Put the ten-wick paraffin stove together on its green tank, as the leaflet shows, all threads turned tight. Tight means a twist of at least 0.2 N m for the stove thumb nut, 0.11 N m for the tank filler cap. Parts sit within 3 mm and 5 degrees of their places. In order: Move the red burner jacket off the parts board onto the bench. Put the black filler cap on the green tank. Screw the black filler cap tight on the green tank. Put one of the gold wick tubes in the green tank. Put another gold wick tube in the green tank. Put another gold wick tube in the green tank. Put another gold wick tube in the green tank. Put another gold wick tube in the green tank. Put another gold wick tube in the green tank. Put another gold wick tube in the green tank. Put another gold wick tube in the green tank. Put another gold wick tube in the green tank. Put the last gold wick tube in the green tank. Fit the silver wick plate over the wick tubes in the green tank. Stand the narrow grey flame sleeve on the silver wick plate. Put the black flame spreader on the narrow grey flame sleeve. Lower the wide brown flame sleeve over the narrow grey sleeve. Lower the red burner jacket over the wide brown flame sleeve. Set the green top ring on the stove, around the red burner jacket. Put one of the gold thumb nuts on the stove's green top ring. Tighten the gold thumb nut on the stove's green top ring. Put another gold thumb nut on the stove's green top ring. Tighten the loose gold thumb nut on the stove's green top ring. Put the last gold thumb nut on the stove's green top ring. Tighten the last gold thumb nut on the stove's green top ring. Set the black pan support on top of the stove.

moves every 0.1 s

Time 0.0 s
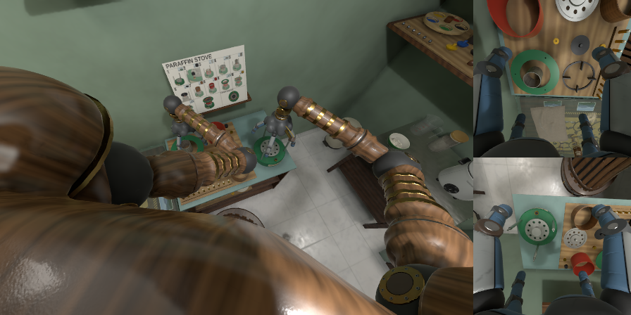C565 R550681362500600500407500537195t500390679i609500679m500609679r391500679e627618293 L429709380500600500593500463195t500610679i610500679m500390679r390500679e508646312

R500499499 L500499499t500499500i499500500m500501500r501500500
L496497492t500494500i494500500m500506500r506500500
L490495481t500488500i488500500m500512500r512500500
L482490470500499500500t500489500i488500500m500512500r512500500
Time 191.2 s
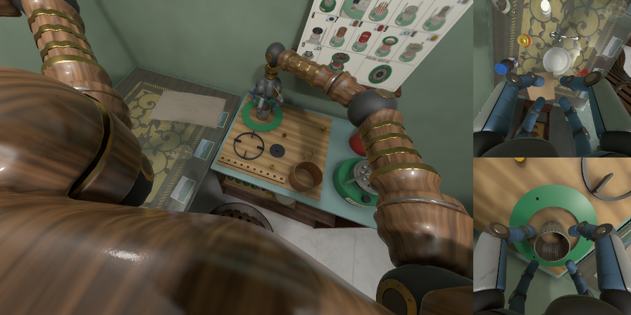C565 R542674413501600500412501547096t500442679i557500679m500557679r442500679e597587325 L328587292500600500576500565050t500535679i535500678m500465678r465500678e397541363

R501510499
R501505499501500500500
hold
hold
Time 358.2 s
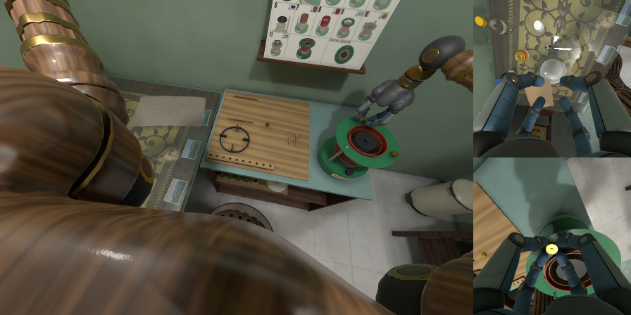C565 R646641363500600499503499400031t500474679i525500679m500525678r474500679e667561261 L327587292499600500569500572050t500535679i535500678m500466679r465500679e403522361

Rt500501500i499500500m500499500r501500500
R500500499501500500500t500505500i495500500m500496500r505500500
R500500499501501500500
R500500498501516500500t500505500i495500500m500496500r505500500e500500500
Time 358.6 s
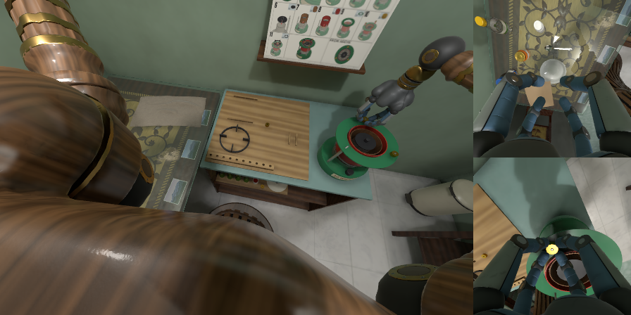C565 R646642363500600500498500400024t500478679i522500679m500522679r478500679e667561260 L328587292499600500569500572050t500535679i535500678m500466679r465500679e403522361

R500500498500535500500i495500500m500495500r505500500
R500500498500545500500t500500499i500500499r505500500e499500503
R500500498500547500500t500502499i497501499m500499499r502500499
R501500498500547500500t500512494i484501491m500487492r514500492e499499503
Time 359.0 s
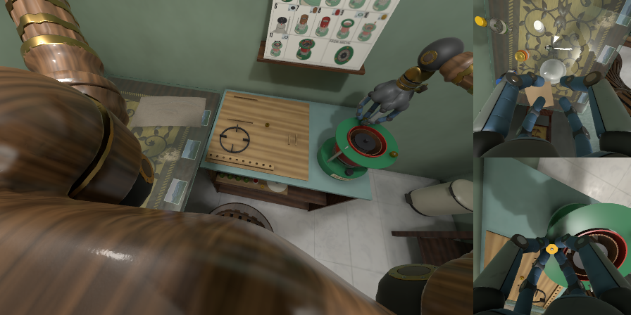C565 R646642363501600500444501417023t500478679i522499679m501520679r480500680e667562260 L328587292499600500569500572050t500535679i535500678m500466679r465500679e403523361

R501500499500547500500t500521489i471501483m499475484r526500483
R501500499500547500500t500526484i464500475m500467477r535500475e499500504
R500499498500547500500i466499476
R500499498500547500500e499499503 Le503501501
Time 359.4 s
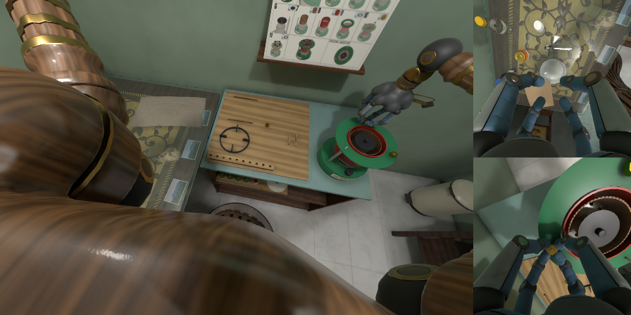C565 R646643363501600500403501475018t500481678i519501678m499519678r481500678e667562260 L328588292499600500569500572050t500535679i535500678m500466679r465500679e403523361

R500499498500547500500i467498477
R500499498500546500500e499500502
R500499498500546500500
R500499498500547500500e499499504 Le503501501
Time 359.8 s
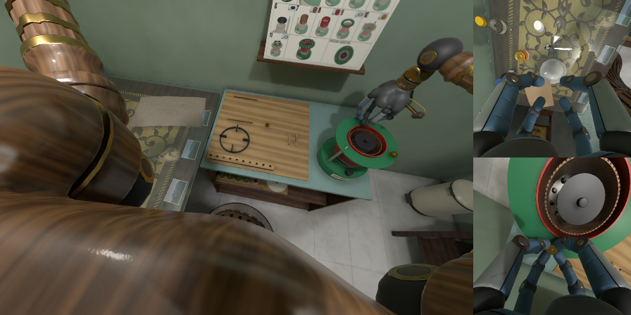C565 R646642363501600500415501553018t500481678i519501678m499519678r481500678e666561261 L327587292499600500569500572050t500535679i535500678m500466679r465500679e403522361

R500499498500547500500
R500499498500547500500e499499502
R500499498500547501500
R500499498500547501500e499501503
